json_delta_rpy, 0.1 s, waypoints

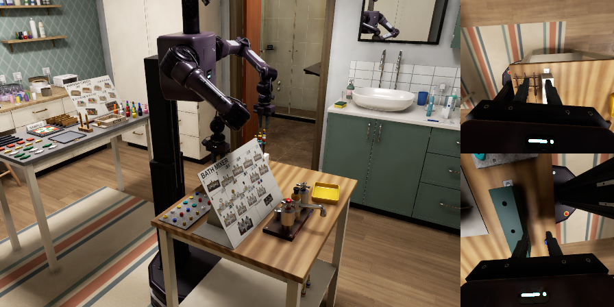R 162 -5 85, -1 -1 -100, -94 33 0, 36. L 324 318 192, 0 0 -100, 92 -40 0, 32. Base. Camera 627 -1479 814, -24 89 -40, 97 26 -1

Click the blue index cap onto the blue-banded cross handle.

{"right": {"position": {"x": -5.5, "y": 64.0, "z": -37.6}, "rotation": {"roll": 0.1, "pitch": -0.1, "yaw": 2.4}}, "left": {"position": {"x": -0.8, "y": 0.0, "z": 0.3}, "rotation": {"roll": 0.0, "pitch": 0.1, "yaw": -0.1}}, "base": {"forward": -0.1, "left": 0.0, "turn_left": 0.0}}
